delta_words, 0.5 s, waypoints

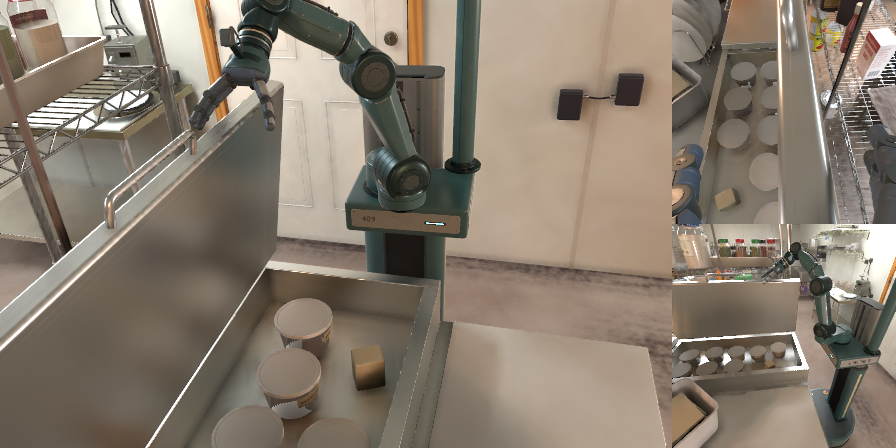R -189 347 893, -23 61 -76, -96 0 29, 106, tips 0 -64 122, 10 62 123, -10 62 123. Camera 1776, -4 52 85, 100 7 0

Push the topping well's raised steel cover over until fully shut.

R left 2 down 17 away 1 tipaway 0t500500500i500500500m500500500
